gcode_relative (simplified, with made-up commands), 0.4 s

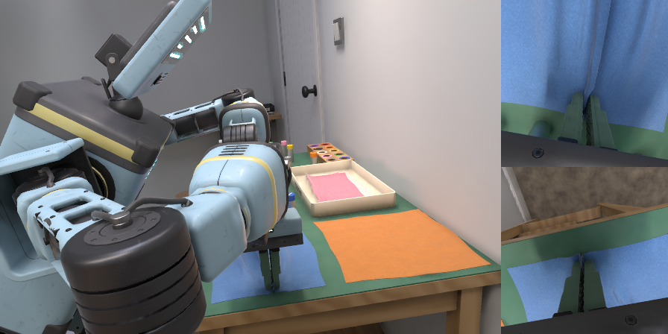R 401 -255 813, 0 1 -100, -100 0 0, 2. L 388 -51 813, 0 0 -100, -100 2 0, 7. Base. Camera 347 -805 1178, 7 96 -27, 99 -10 -11

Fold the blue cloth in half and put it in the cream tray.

T1 G91 G1 X0.1 Y0.2 Z3.1 A-0.1 B-0.2 C0.0 S0.0
T2 G91 G1 X0.2 Y-0.9 Z4.0 A0.0 B0.0 C0.0 S6.4
